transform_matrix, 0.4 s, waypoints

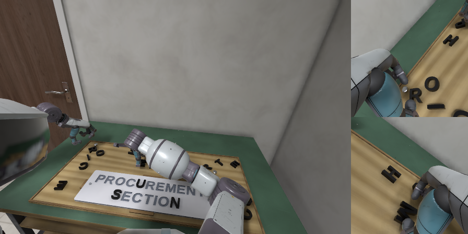R 739 -49 38, 0 -1 -100, 99 -10 0, 29, tips 24 24 134, 25 93 135, 9 54 93. L 803 286 115, 0 0 -100, -83 56 0, 23, tips 24 -28 134, 25 -88 135, 9 -54 93. Base. Camera 28 -204 689, 89 -4 -46, -2 -100 5
right matrix: 0.105 0.994 -0.002 0.739 0.994 -0.105 -0.006 -0.049 -0.007 -0.002 -1.000 0.038; gripper: 0.029; thumb: 0.024 0.024 0.134; index: 0.025 0.093 0.135; middle: 0.009 0.054 0.093
left matrix: -0.555 -0.832 -0.002 0.803 -0.832 0.555 0.003 0.286 -0.002 0.003 -1.000 0.115; gripper: 0.023; thumb: 0.024 -0.028 0.134; index: 0.025 -0.088 0.135; middle: 0.009 -0.054 0.093
base: 0.000 0.000 0.000

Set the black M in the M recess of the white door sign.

right matrix: 0.106 0.994 0.006 0.739 0.994 -0.106 -0.005 -0.051 -0.004 0.007 -1.000 0.017; middle: 0.009 0.054 0.092
left matrix: -0.554 -0.832 -0.001 0.802 -0.832 0.554 0.002 0.287 -0.001 0.002 -1.000 0.116; thumb: 0.024 -0.027 0.134; middle: 0.009 -0.055 0.092
